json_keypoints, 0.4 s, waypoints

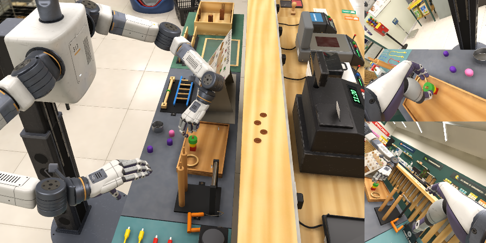R 399 -421 1112, 49 42 -77, 59 49 64, 96, tips 15 -12 123, 21 106 124, 4 106 125, -13 107 122, -28 104 102. L 502 38 911, 0 1 -100, 65 76 0, 38, tips 15 -21 125, 24 -73 125, 6 -74 126, -10 -40 66, -22 -39 59. Camera 659 -1074 1887, -13 76 -64, 99 15 -2
{"right": {"points": [340.7, -471.4, 1203.9, 365.1, -449.9, 1074.7, 433.5, -392.9, 1149.1], "thumb": [15.0, -12.1, 123.1], "index": [21.1, 105.7, 124.2], "middle": [4.0, 106.3, 125.3], "ring": [-12.5, 106.7, 121.6], "little": [-28.1, 104.4, 102.2]}, "left": {"points": [502.1, 37.4, 1030.7, 520.5, 60.0, 910.8, 483.2, 16.1, 910.6], "thumb": [15.2, -20.6, 124.5], "index": [24.1, -72.7, 125.3], "middle": [6.3, -73.5, 125.7], "ring": [-10.1, -40.3, 65.8], "little": [-21.7, -39.3, 59.4]}}

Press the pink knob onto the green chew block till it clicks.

{"right": {"points": [339.9, -470.9, 1204.3, 364.4, -449.5, 1075.0, 432.7, -392.5, 1149.5]}, "left": {"points": [432.2, 97.6, 1010.7, 449.8, 119.6, 890.8, 414.3, 76.9, 890.6], "thumb": [15.2, -21.5, 124.5], "index": [24.1, -71.7, 125.3], "middle": [6.3, -72.5, 125.7], "ring": [-10.1, -40.3, 65.9], "little": [-21.6, -39.5, 59.5]}}
